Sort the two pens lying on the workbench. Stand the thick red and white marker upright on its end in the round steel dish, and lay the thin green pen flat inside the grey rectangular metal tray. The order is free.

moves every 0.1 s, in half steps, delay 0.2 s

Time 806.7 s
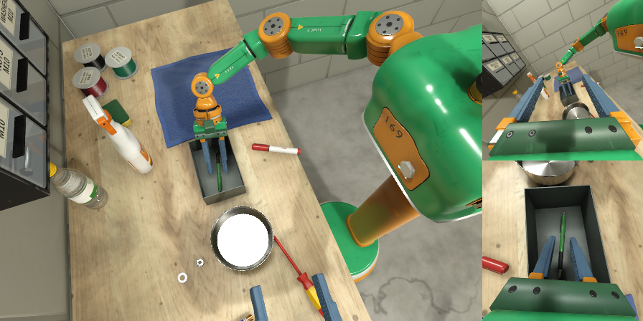C564 R466682328507580440401500489030e508616378 L503606255477506597592535519080e563610218

hold
R504490502
R504478502
R503462505500496500500
R507452507499492498500
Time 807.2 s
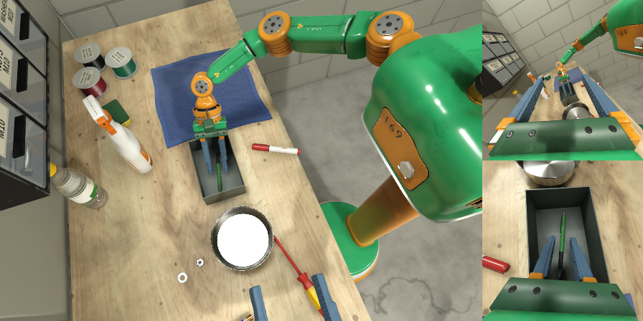C564 R466680328507580440401500489030e508615380 L503606255477506597592535519080e563610218

R511448509499482498500
R516446508498472497504
R521446509497466495500
R528448512497464495504
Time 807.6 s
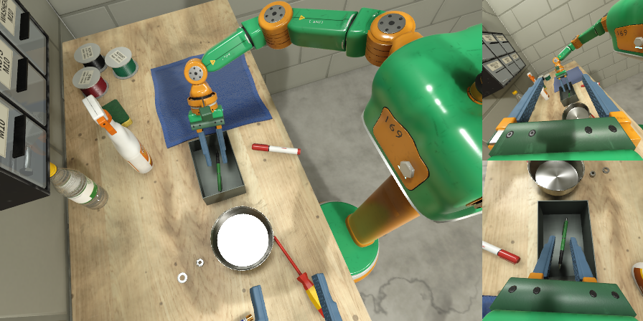C564 R468669330515580441403501476034e507611380 L503606255477506597592535519080e563610218

R535452514497464495500
R542458517497464495504
R548466520497464495500
R555476522497464495500
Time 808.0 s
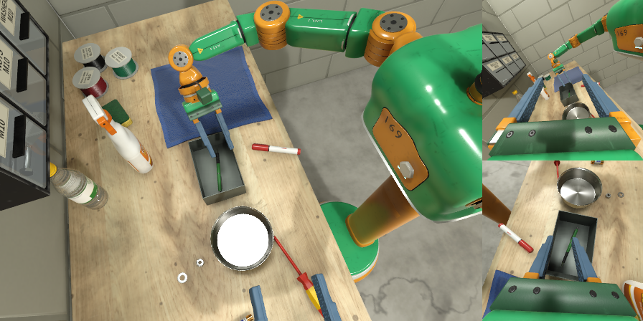C564 R474658333533578446413503451042e505607376 L503606255477506597592535519080e563610218

R559488522495464496500
R562500522495462496500
R562512522497462495500e506500508
R558522520498464497500
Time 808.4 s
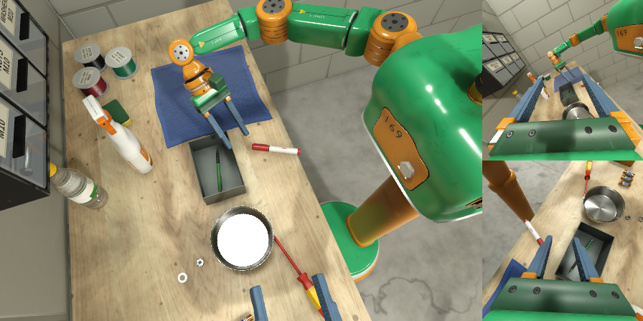C564 R486656338548575455429503429042e507606379 L503606255477506597592535519080e563610218

R553530519498464497500
R549536517497464495500
R544538513497464495500
R540542511498464497500
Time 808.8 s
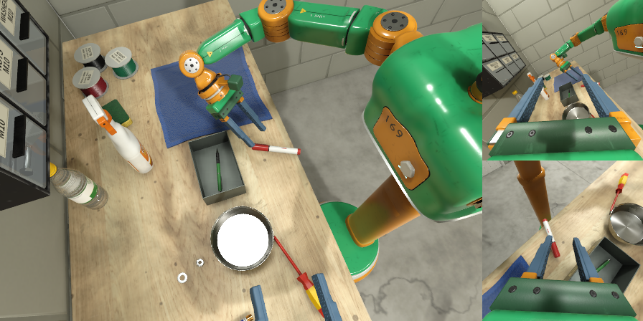C564 R496661342559573466448503415042e507607381 L503606255477506597592535519080e563610218

R533542511498464497500
R526538509498466497500
R516528506499474498500
R511518505499482498500
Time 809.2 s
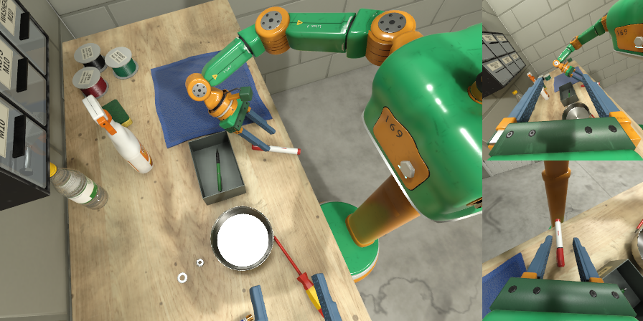C564 R504671344569570484476502403042e506613375 L503606255477507597592535519080e563610218

R507510503498490501500
hold
hold
hold
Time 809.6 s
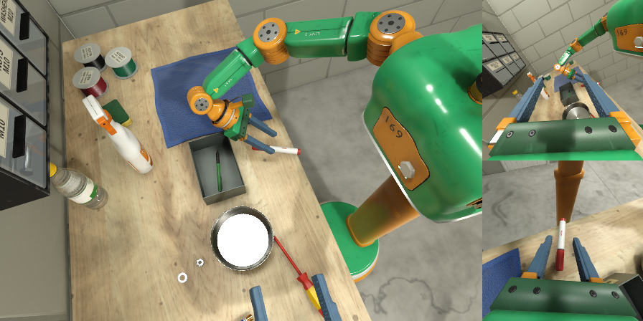C564 R505674344571570490485501401042e505614373 L503606255477506597592535519080e563610218

R507508503500500500500
R511516502500498500500
R516522501499498498500
R516524501499498498500
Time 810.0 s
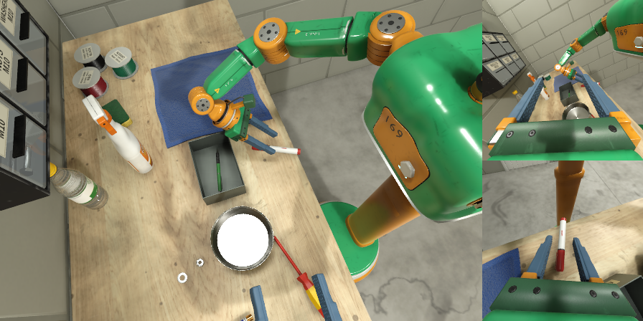C564 R505675345571570490485501401042e506615373 L503606255477506597592535519080e563610218

R516524501
R514522500498498501500
R512516499
R510510500
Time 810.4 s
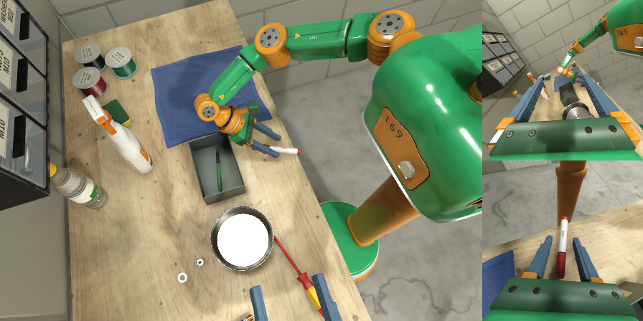C564 R508680344572569491486501401042e506617373 L503606255477506597592535519080e563610218

R506506501
hold
hold
R503498500500500500460
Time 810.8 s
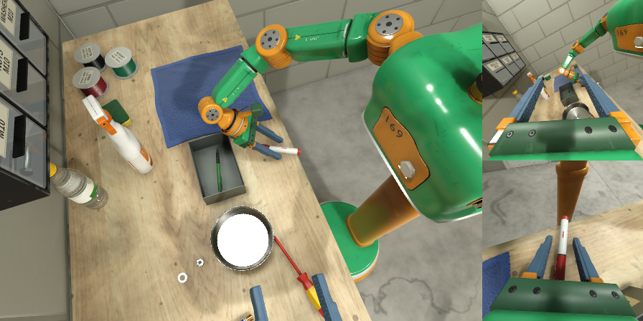C564 R509682344571569491487500401042e507619373 L503606255477506597592535519080e563610218

R504498502500500500460
R504500502500500500466
R501500502
hold
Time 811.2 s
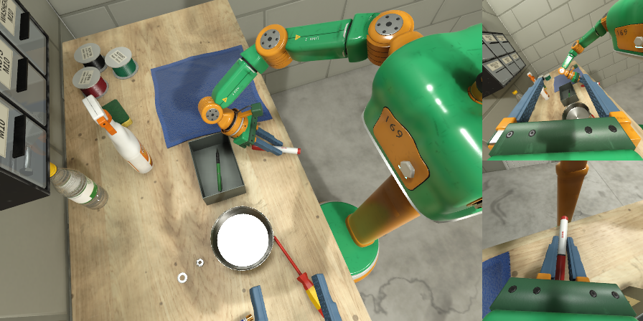C564 R509682344571569491487500401016e507619373 L503606255477506597592535519080e563610218

hold
hold
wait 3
R503492500
R503484500
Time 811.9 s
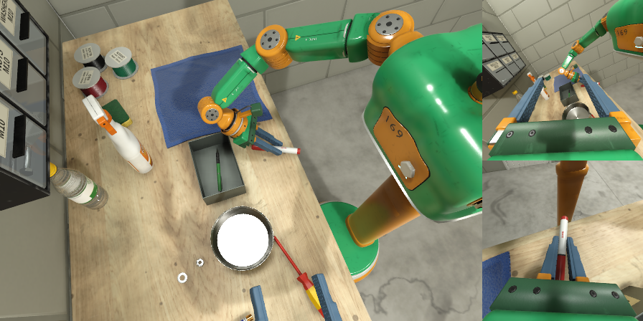C564 R509682344571569491487500401016e507619373 L503606255477506597592535519080e563610218

R498470501497500500500
R493460497491502501500
R489456495481504504500
R484456492470504506500
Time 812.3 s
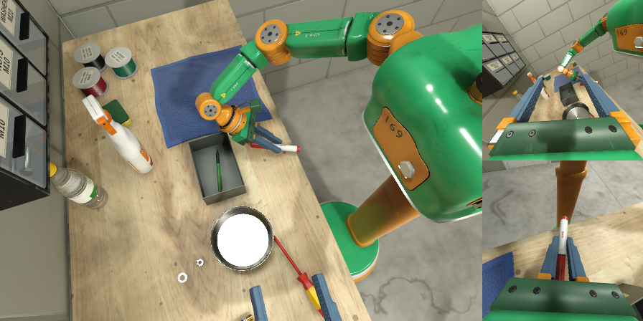C564 R508676344571570488486497401016e507616376 L503606255477506597592535519080e563610218

R479460488465504510500
R477464485468504513500
R473468480467506516500
R471470476467506519500
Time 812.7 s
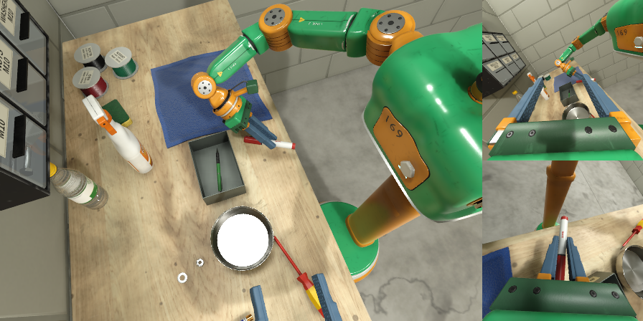C564 R503667341565570470485473405016e509612382 L503606255477506597592535519080e563610218

R470474475469506522500
R470476472473506524500
R472478471474504526500
R471480469475504527500
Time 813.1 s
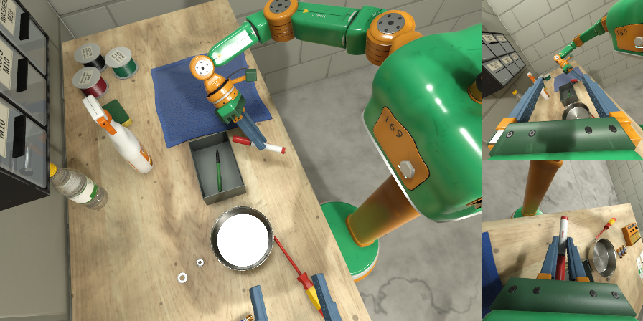C564 R496661335552570451487449415016e511611386 L503606255477506597592535519080e563610218

R471482466478506531500
R472484464480506534500e509490516
R475484461483506534500
R477486460486506535500
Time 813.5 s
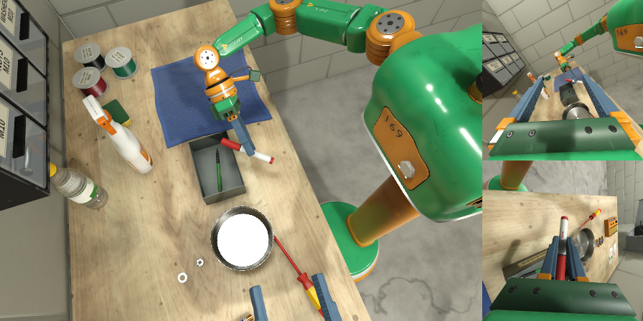C564 R490658328534570437498434425016e514609390 L503606255477506597592535519080e563610218

R478488459488504535500
R482490457491504536500
R485490454494504536500
R488490455497506537500
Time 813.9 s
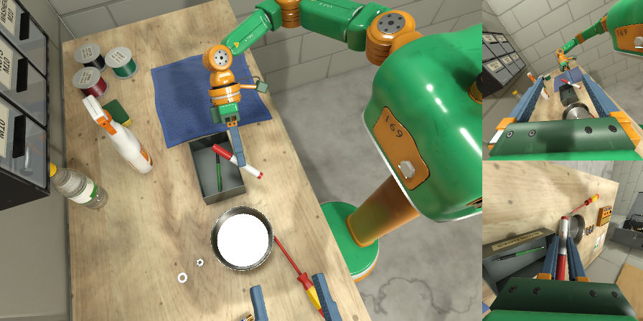C564 R485655320515571431512429430016e516609393 L503606255477506597592535519080e563610218

R492492454499506537500
R497494451502504538500
R500496448505502535500
R504498450507502534500
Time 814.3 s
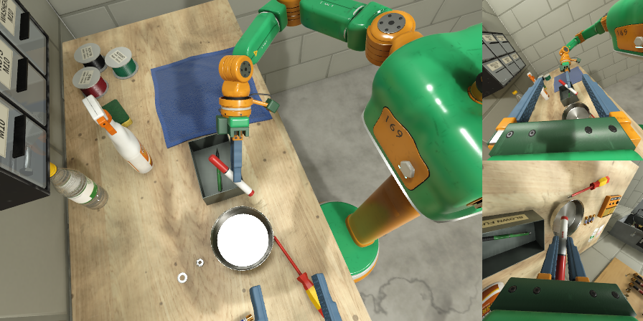C564 R482654308489571431531436430016e516608393 L503606255477506597592535519080e563610218

R507500451510502535500
R508502450514504534500
R508504453516504530500
R508504455519504531500
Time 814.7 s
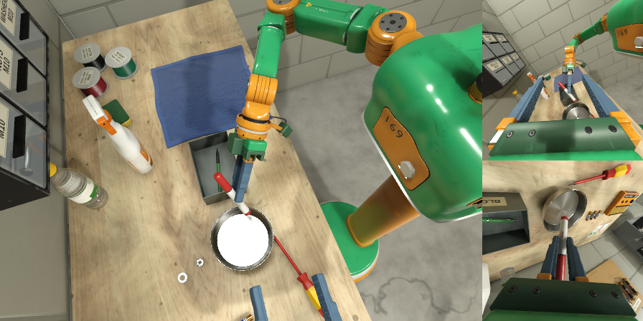C564 R482654297469572438544453423016e510609385 L503606255477507597592535519080e563610218

R509506457521504529500
R509510457522504528500
R508512463525504524500
R508514473525502521500
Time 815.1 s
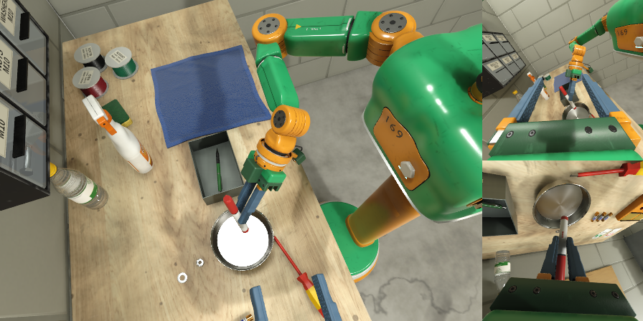C564 R483656287450572451549477416016e503612366 L503606255477507597592535519080e563610218

R506514484522502517500
R504512495517502510500
R501506502509500506500
hold
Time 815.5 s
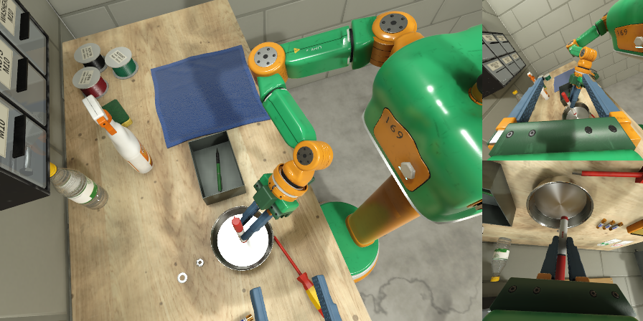C564 R483658282441572463549496413016e502612353 L503606254477506597592535519080e563610218

hold
hold
R502508506
R500516510503500500500
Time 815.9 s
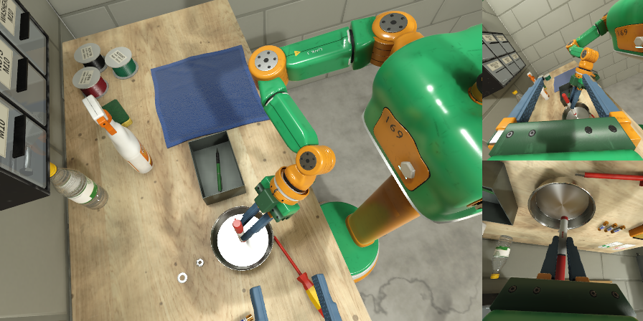C564 R483659283439571465549499413016e502612351 L503606255477506597592535519080e563610218

R497522510
R497526507503500500500
R502528506504500502500
R503524505
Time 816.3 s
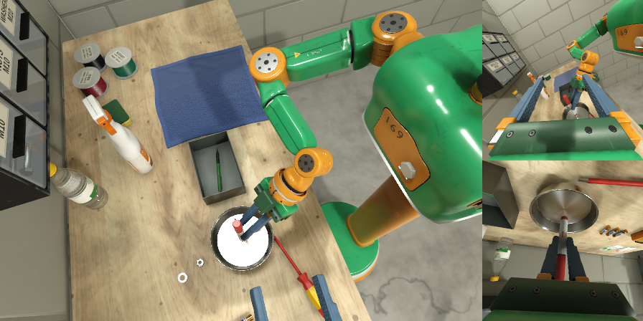C564 R482664284439572467549501413016e503614351 L503606255477506597592535519080e563610218

R502518503
R502512503
hold
hold
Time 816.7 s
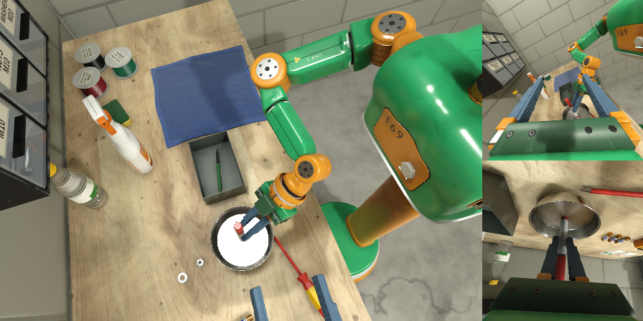C564 R482668284439572467549503413016e503616351 L503606255477506597592535519080e563610218

hold
R501500502500500500538
hold
hold
hold
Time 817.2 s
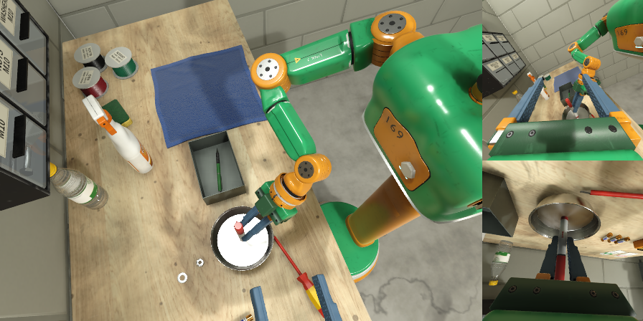C564 R483668284438572467549503413028e503617351 L503606255477506597592535519080e563610218

R503496505
R510488507
R519474513
R527460518
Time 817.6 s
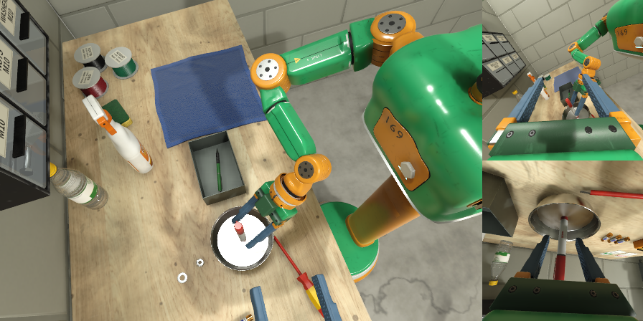C564 R483667284439572467549503413054e503616351 L503606255477506597592535519080e563610218

R534448520
R536442523
R536440523
R535440522e496454491
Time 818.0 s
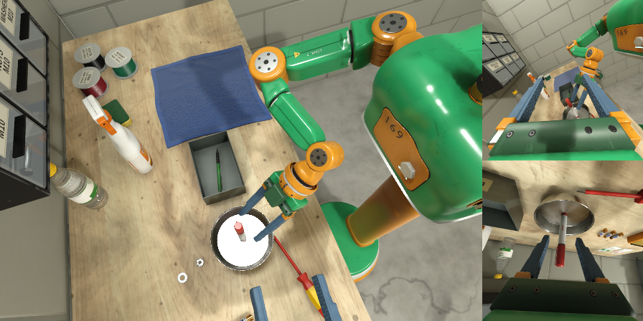C564 R489658288438572467550503413054e502611352 L503606255477506597592535519080e563610218

R535440522e495434489
R534440520e500424490
R529450516e504434492
R521464512500500497500e508454497
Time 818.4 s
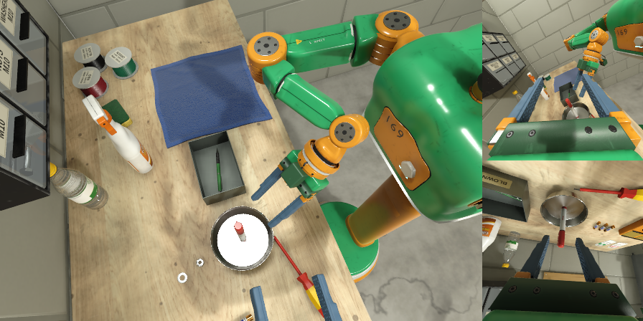C564 R496646292438571467550503413054e501602351 L503606255477506597592535519080e563609218

R513480511e503474505
R505492507
R502498503
hold
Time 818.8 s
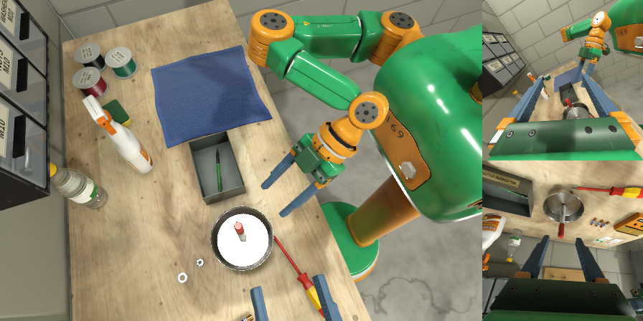C564 R501638294439572467550502413054e502592350 L503606255477506597592535519080e563610218

hold
hold
hold
hold
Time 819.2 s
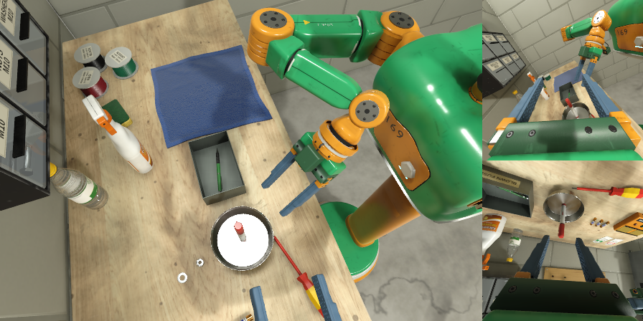C564 R501638294439572467549503413054e502591350 L503606255477506597592535519080e563610218

hold
hold
hold
hold
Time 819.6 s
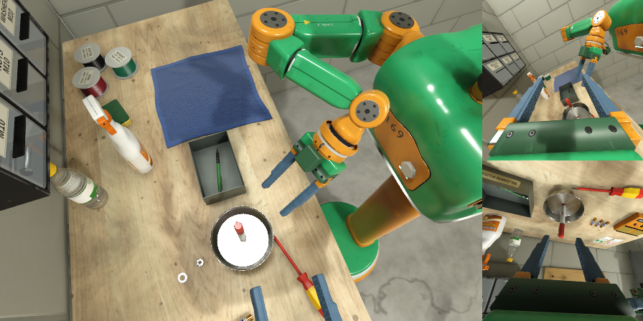C564 R501638294439572467549503413054e502591350 L503606255477506597592535519080e563610218

hold
hold
hold
hold
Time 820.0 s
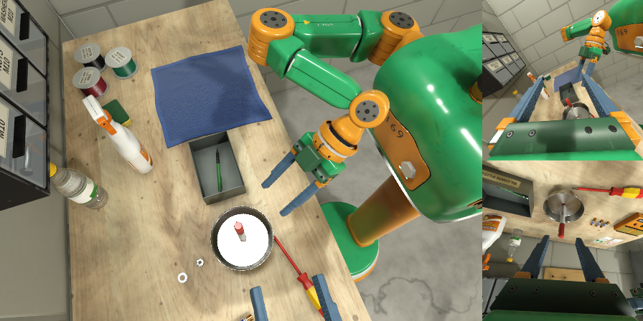C564 R501638294439572467549503413054e502591350 L503606255477506597592535519080e563610218

done
